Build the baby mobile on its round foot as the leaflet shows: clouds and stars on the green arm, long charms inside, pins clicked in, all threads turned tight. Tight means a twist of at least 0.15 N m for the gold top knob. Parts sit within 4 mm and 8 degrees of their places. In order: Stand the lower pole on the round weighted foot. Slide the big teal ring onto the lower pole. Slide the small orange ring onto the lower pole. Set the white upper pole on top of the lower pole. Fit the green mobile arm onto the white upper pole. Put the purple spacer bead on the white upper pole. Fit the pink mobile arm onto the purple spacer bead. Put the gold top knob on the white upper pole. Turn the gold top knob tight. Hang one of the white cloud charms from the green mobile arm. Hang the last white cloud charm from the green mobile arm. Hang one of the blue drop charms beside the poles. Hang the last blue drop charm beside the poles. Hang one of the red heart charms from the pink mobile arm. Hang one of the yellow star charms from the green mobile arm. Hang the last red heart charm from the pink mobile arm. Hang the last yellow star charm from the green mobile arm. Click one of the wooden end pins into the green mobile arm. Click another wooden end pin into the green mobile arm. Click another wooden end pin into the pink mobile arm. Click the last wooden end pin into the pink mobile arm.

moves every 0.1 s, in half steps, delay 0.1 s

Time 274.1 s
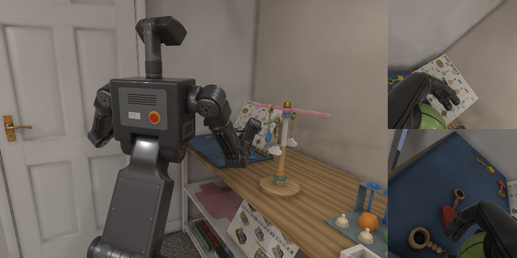C515 R565630597500600500461500592022t515528624i524565625m506565625r490540566l478539559e547602510 L484563621597500475475502403030t515476625i524430625m507431625r490460566l478461559e380595562

hold
R499516498501500502500
R500534500
R500540500501502502500
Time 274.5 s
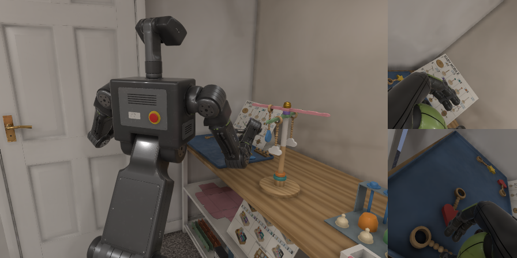C515 R565633597500600500461500592022t515528624i524565625m506565625r490540566l478539559e546602510 L484563621597500475475502403030t515476625i524430625m507431625r490460566l478461559e380595562

R501532497
R501516497500500500500
R499504498
hold
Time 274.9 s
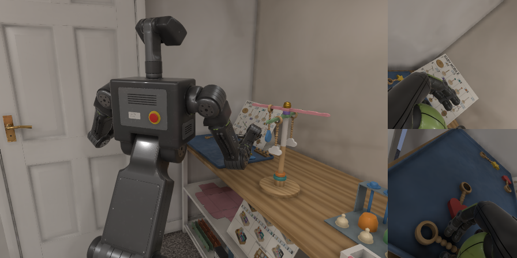C515 R565638597499600500462500592022t515528624i524565625m506565625r490540566l478539559e545603509 L484563621597500475475502403030t515476625i524430625m507431625r490460566l478461559e380595562

hold
Rt500505500i500496500m500495500
hold
Rt500506500i500496500m500495500
Rt500506500i500496500m500495500
